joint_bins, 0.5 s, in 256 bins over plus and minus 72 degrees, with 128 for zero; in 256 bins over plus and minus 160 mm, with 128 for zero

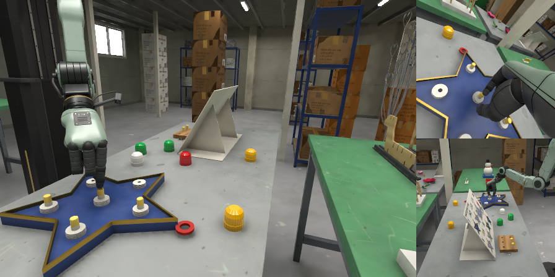R joints 54 13 91 1 -67 -2, 447 -461 80, 0 0 -100, 62 -78 0, 13, tips 19 33 149, 21 79 151, 8 52 89, -13 48 80. Torso joints 786. Base. Camera 778 -913 330, -14 95 -28, 99 15 3

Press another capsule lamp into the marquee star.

128 128 123 128 133 128 30 128 128 128 128 129 128 128 128 128 128 128 128 128 128 128 128
